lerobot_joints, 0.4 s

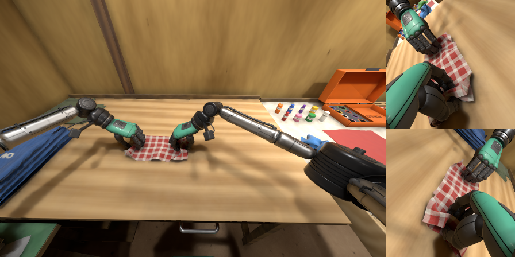R joints 75 24 -71 83 90 -63 -40, 518 45 834, 1 4 -100, 3 100 4, 20, tips 16 33 121, 21 66 124, 4 71 124, -12 72 122, -27 74 109. L joints 78 58 -76 79 120 -73 -80, 525 255 834, 0 -7 -100, 2 100 -7, 17, tips 16 -34 121, 21 -63 123, 4 -68 124, -13 -66 121, -28 -68 109. Torso joints 205. Base. Head 0 32. Camera 165 0 1260, 75 0 -66, 0 -100 0
{"right_j1.pos": 74.6, "right_j2.pos": 24.5, "right_j3.pos": -71.0, "right_j4.pos": 83.1, "right_j5.pos": 90.1, "right_j6.pos": -62.6, "right_j7.pos": -39.7, "right_grip.pos": 21, "right_thumb_x.pos": 16.2, "right_thumb_y.pos": 33.5, "right_thumb_z.pos": 121.4, "right_index_x.pos": 20.9, "right_index_y.pos": 66.5, "right_index_z.pos": 124.0, "right_middle_x.pos": 3.9, "right_middle_y.pos": 71.5, "right_middle_z.pos": 124.3, "right_ring_x.pos": -12.3, "right_ring_y.pos": 71.8, "right_ring_z.pos": 121.7, "right_little_x.pos": -27.3, "right_little_y.pos": 74.0, "right_little_z.pos": 108.9, "left_j1.pos": 78.2, "left_j2.pos": 58.5, "left_j3.pos": -75.5, "left_j4.pos": 79.3, "left_j5.pos": 120.1, "left_j6.pos": -73.2, "left_j7.pos": -79.6, "left_grip.pos": 18, "left_thumb_x.pos": 15.8, "left_thumb_y.pos": -33.8, "left_thumb_z.pos": 121.3, "left_index_x.pos": 20.8, "left_index_y.pos": -63.3, "left_index_z.pos": 123.3, "left_middle_x.pos": 4.2, "left_middle_y.pos": -68.0, "left_middle_z.pos": 123.8, "left_ring_x.pos": -12.8, "left_ring_y.pos": -66.4, "left_ring_z.pos": 121.5, "left_little_x.pos": -27.6, "left_little_y.pos": -68.2, "left_little_z.pos": 109.2, "t1.pos": 205.2, "forward.pos": 0.0, "left.pos": 0.0, "turn_left.pos": 0.0, "pan.pos": 0.1, "tilt.pos": 31.6}

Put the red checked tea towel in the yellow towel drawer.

{"right_j1.pos": 74.2, "right_j2.pos": 23.9, "right_j3.pos": -70.8, "right_j4.pos": 82.6, "right_j5.pos": 90.2, "right_j6.pos": -62.1, "right_j7.pos": -40.2, "right_grip.pos": 1, "right_thumb_x.pos": 16.5, "right_thumb_y.pos": 41.8, "right_thumb_z.pos": 120.4, "right_index_x.pos": 20.7, "right_index_y.pos": 57.6, "right_index_z.pos": 123.3, "right_middle_x.pos": 3.9, "right_middle_y.pos": 61.9, "right_middle_z.pos": 122.7, "right_ring_x.pos": -12.4, "right_ring_y.pos": 60.9, "right_ring_z.pos": 121.8, "right_little_x.pos": -27.3, "right_little_y.pos": 62.9, "right_little_z.pos": 109.0, "left_j1.pos": 77.6, "left_j2.pos": 58.2, "left_j3.pos": -75.1, "left_j4.pos": 78.9, "left_j5.pos": 121.0, "left_j6.pos": -73.0, "left_j7.pos": -80.2, "left_grip.pos": 0, "left_thumb_x.pos": 17.4, "left_thumb_y.pos": -50.5, "left_thumb_z.pos": 116.5, "left_index_x.pos": 20.3, "left_index_y.pos": -50.7, "left_index_z.pos": 120.3, "left_middle_x.pos": 4.2, "left_middle_y.pos": -58.9, "left_middle_z.pos": 122.4, "left_ring_x.pos": -12.8, "left_ring_y.pos": -59.3, "left_ring_z.pos": 121.5, "left_little_x.pos": -27.7, "left_little_y.pos": -61.6, "left_little_z.pos": 109.3, "t1.pos": 205.3, "forward.pos": 0.0, "left.pos": -0.1, "turn_left.pos": 0.0, "pan.pos": 0.0, "tilt.pos": 31.7}
